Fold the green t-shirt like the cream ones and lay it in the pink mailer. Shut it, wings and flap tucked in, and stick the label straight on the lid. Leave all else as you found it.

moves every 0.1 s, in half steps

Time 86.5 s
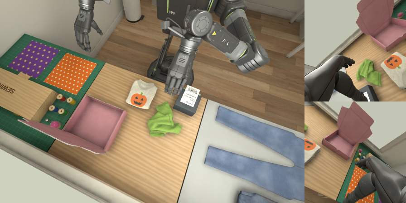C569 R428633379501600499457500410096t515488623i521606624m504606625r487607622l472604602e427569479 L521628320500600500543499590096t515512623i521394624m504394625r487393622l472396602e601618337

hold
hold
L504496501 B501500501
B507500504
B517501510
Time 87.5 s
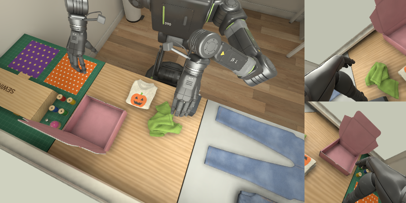C569 R427632349501600499465500406096t515488623i521606624m504606625r487607622l472604602e417569447 L525628298500600500535500594096t515512623i521394624m504394625r487393622l472396602e603617321

B560503535
B559503535
B555503532
L503496506 B549503528
B541502523
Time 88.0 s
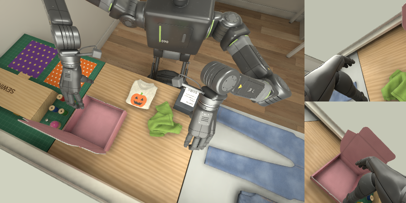C569 R430632304501600500477500403096t515488623i521606624m504606625r487607622l472604602e408569405 L533628266500600501523499597096t515512623i521394624m504394625r487393622l472396602e608617301

B530501517
B519500511
hold
hold
hold
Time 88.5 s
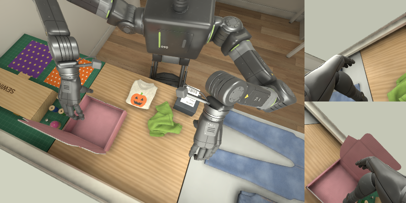C569 R431632296501600500480500402096t515488623i521606624m504606625r487607622l472604602e406569393 L536628260500600501520499598096t515512623i521394624m504394625r487393622l472396602e609617295

hold
hold
hold
hold
hold
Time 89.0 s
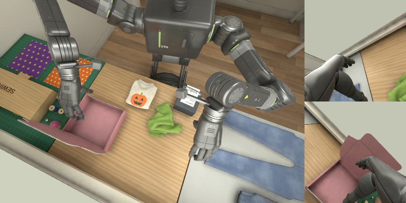C569 R431632295501600500480500402096t515488623i521606624m504606625r487607622l472604602e407569392 L536628260500600501520499598096t515512623i521394624m504394625r487393622l472396602e609617296

R502496504 L502496504
E491493
E474479
E458467
E459467
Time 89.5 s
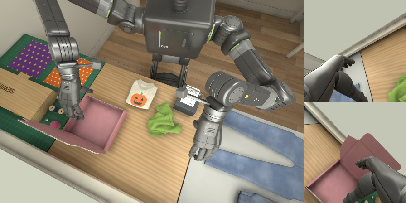C569 R431632295501600500480500402096t515488623i521606624m504606625r487607622l472604602e407569392 L536628260500600501520499598096t515512623i521394624m504394625r487393622l472396602e609617296

hold
hold
hold
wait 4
R500498502
R497498505500502500500
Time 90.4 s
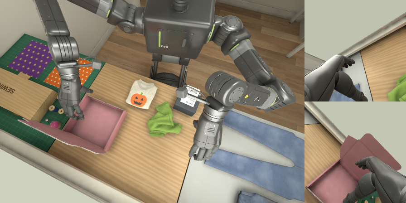C569 R431632295501600500480500402096t515488623i521606624m504606625r487607622l472604602e407569392 L536628260500600500520499598096t515512623i521394624m504394625r487393622l472396602e609617296

R488500511500506498500
R477502519499510496500
R466506525499512494500
R462512532500514492500
R459518537500518490500
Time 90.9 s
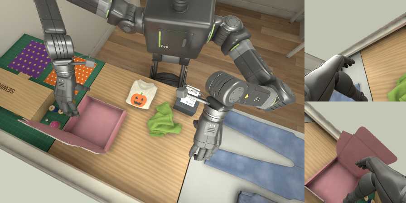C569 R425634300505600499472501404096t515488623i521606624m504606625r487607622l472604602e403574398 L536628260500600501520499598096t515512623i521394624m504394625r487393622l472396602e609617296

R459526541502520487500
R464534544501520485500
R476544542502518481500e470584541
R491552537502516479500e470598533
R508560531503514477500e472608522
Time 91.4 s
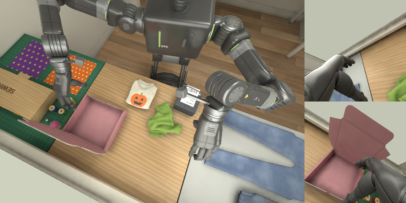C569 R418643309519598498458507410096t515488623i521606624m504606625r487607622l472604602e396592408 L536628260500600501520499598096t515512623i521394624m504394625r487393622l472396602e609618296

R527562521503510477500e477610509
R549564510505504476500e481618488
R571562500505496476500e486620470 Le500498500
R594556491506490478500e494620448
R613544481504484481500e500612431
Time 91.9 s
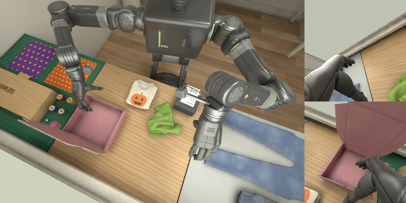C569 R431659311538592502459519411096t515488623i521606624m504606625r487607622l472604602e392620405 L536628260500600501520499598096t515512623i521394624m504394625r487393622l472396602e609617296

R630532478503480485500e508602411
R640518476500474490500e517586394
R647506478497470496500e525566383
R646494485496468503500e534546375 L502498502
R644486493495466507500e541528369
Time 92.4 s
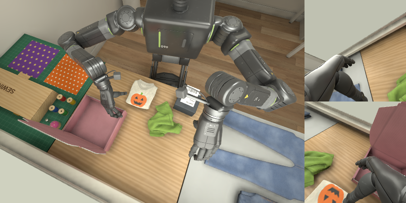C569 R465663306543590512481522404096t515488623i521606624m504606625r487607622l472604602e397640379 L536628260500600500520499598096t515512623i521394624m504394625r487393622l472396602e609617296

R636480499492466512500e547510370
R628478507489466517500e554494373
R615476511486468521500e558478382
R600480518486470523500e558468394
R586480519484472524500e557460407
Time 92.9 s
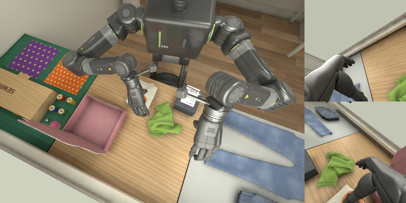C569 R494659307525596513505512401096t515488623i521606624m504606625r487607622l472604602e410638349 L536628260500600500520499598096t515512623i521394624m504394625r487393622l472396602e609617296

R572484522484476524500e555456419
R559486521486480521500e552456432
R547488519486482519500e548458445
R536490515487484517500e540462457
R527492513489488515500e534468467
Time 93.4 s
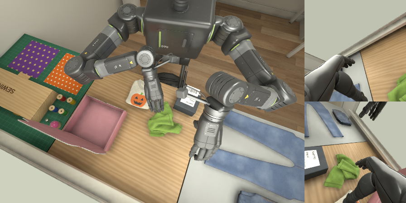C569 R507656311506600504521503402096t515488623i521606624m504606625r487607622l472604602e422627333 L536628260500600501520499598096t515512623i521394624m504394625r487393622l472396602e609617296

R518494511492492512500e526476476
R512496508495496507500e515484485
hold
hold
hold
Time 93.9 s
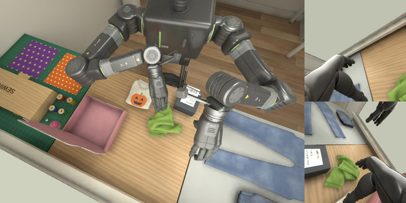C569 R509656312500600500525500403096t515488623i521606624m504606625r487607622l472604602e426623329 L536628260500600501520499598096t515512623i521394624m504394625r487393622l472396602e609617296

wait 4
R499496504
hold
hold
R500498502
hold
Rt500501500i500499500m500499500r500499500l500499500 Lt500499500i500501500m500501500r500501500l500501500
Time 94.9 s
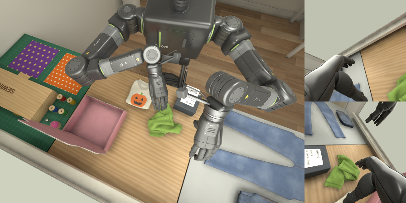C569 R509656313500600500525500403096t515488623i521606624m504606625r487607622l472604602e426623329 L536628260500600501520499598096t515512623i521394624m504394625r487393622l472396602e609617296

R502502502t500503501r500498500l500498501 L491506504500510500500t500497501i500502501r500502500l500501501
R509508502t501500500i500497501l500499500 L481520506500524500500t500501500i500503501r500501500l500499500
R511514504t500504501i500497501r500496500l500498501 L471532508500534500500t500498501m500503500r500503500l500502501
R513516503500498500500t500510502i500493502m500498500r500494500l500496502 L469534508500538500500t500497501i500503501m500501500r500501500l500501500
R511516504t499505501i500496500m500497500r500498500l500500501 L469534508500538500500t500498500r500504500l500502501
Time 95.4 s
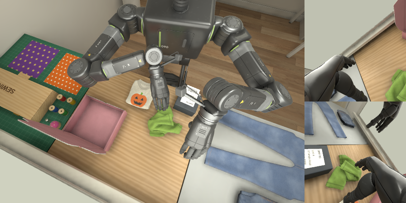C569 R512659313500600500525500403092t515495625i521599626m504605625r488601622l472600604e427625328 L531634261501600501542499591096t515509624i521398626m504396625r488396622l473400605e610621296

R511514504t500503500i500496500m500495500r500496500l500497502 L469532508500538500500t500491502i500506501m500503500r500505500l500501501
R511514504t500501499i500498499m500495500r500496500l500497502 L469534508498538500500t500497500i500502500r500503500
R513514503498500500500t500503500i500497500m500495500r500495500l500495502 L467532509498538502500t500497500i500502499m500505500r500503500l500501500
R513514503t500504500i500496500m500495500r500496500 L467534509500538502500t500499499i500501499m500505500r500503500l500501501
R513514502t500504500i500496500m500495500r500496500l500498501 L469532508500538500500t500493501i500503500m500503500r500504500l500502501
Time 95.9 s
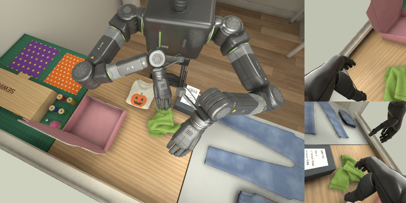C569 R514662313500600500526500403081t515499625i521594626m504597625r488595622l472596606e430627327 L523643262500600500568500573085t515503624i521403625m504402625r488402622l473402606e609628296

R511514502t500504500i500496500m500495500r500496500l500497502 L469534508500538500500t500499500i500501500m500501500r500501500
R511514504t500504500i500496500m500495500r500496500l501496502 L467534509500538500500t500498500i500501500m500501500r500504500
R511514504t500504500i500496500m500495500r500496500l501498501 L467534509500538502500t500490500i500505500m500503500l500502501
R513514503t500501500i500499500m500499500r500496500l500496501 L469532508498538502500t500499500i500502500l499500500
R513514503t500512500i500494500m500497500r500495500l500495501 L469532508500538500500t500499500i500504500m500505500r500503500l500502501
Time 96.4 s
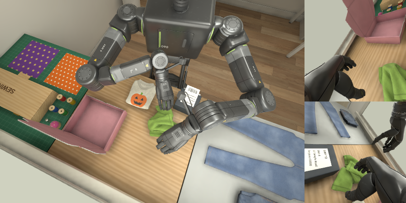C569 R517666313500600500526500403070t515504625i521589625m504591625r488589622l472591609e433630325 L515652264500600500588500547075t515496625i521407626m504405625r488407622l472405607e606633296

R513514503t500502500i500497500m500497500r500497500l500498501 L469532508500536500500t500497500m500502500r500504500l500504502
R507520503t500503500i500495500m500495500r500496500l500497500 L472540512500536500500t500486500i500507501m500503500
R502526502t500501500i500497500m500495500r500496500l500496500 L477550515500534500500t500500499i500502500m500503500r500503500l500503501
R500532502t500503500i500496500m500495500r500496500l500495500 L479556519500534500500t500503499i500499499m500501500l500502501
R500532502t500502500i500498500m500499500r500496500l500496500 L479558519500532500500t500499500i500502500m500503500r500503500l500503501
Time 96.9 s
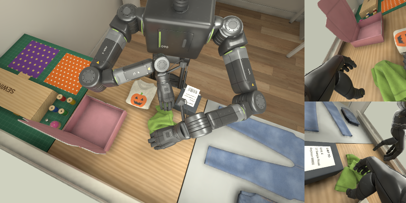C569 R519673313500600500526500403057t515511625i521582625m504584625r488583622l472584609e435634325 L509663267500600500598500520069t515494624i521411625m504409625r488411621l472409609e601639297

R500534502t500512499i500493500m500497500 L480558520498534500500t500499500i500501500m500503500
R498534500t500502500i500497500m500497500r500497500l500497500 L480560520500534500500t500496500i500503500m500501500r500503500l500503500
R498534502t500503500i500497500m500495500r500497500e493514507 L480560520500534502500t500501500i500499500m500501500r500501500l500501500e480524504
R500532502t500501500i500498500m500499500l500498500 L479558519500532502500t499500500i500499500r500501500l500501500
R500522502t500507499i500496500m500499500 L484542513500524500500t500491500i500504500m500503500
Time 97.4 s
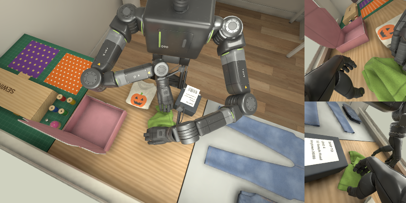C569 R519681313500600500526500403047t515517624i521577626m504580625r488578622l472580609e434638327 L504678271500600500600500492064t515491625i521412626m504411625r488414622l472413609e597646298

R500510502t500499500i500501500m500498500 L491518508t499500500i500503500m500503500
Rt500498500i500501500 Lt500496500i500502500
R500498502 Lt500505500m500502500
Lt500503500
hold
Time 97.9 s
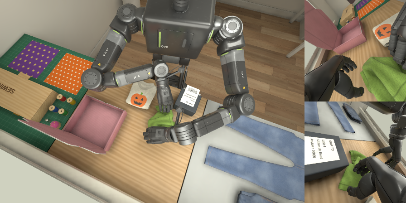C569 R519682313500600500526500403046t515516624i521577626m504578625r488578622l472580609e434639327 L503679272500600500599500489060t515490625i521415626m504415625r488414622l472413609e595647298

hold
L500496502
hold
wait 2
R500512502 L500516502
R500528502 L500536502
